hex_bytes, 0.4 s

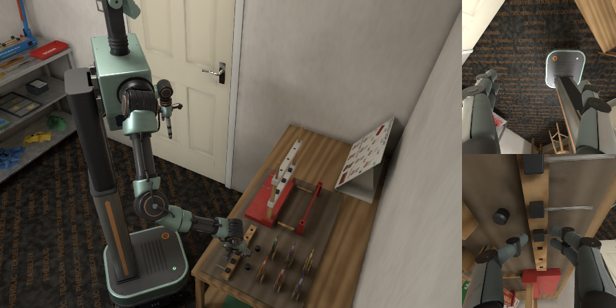R 92 1275 836, 13 96 26, -89 0 46, 34, tips 0 -26 145, 12 25 147, -12 26 147. L -275 1143 1490, -2 100 4, 30 4 -95, 126, tips 0 75 145, 12 -74 147, -12 -74 147. Base. Camera 1329, 3 66 75, 100 -5 0

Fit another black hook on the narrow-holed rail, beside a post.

803800805800800800CD78008348008007B47FF8007BF801800800800800800800000800800800800800800800800800800800800
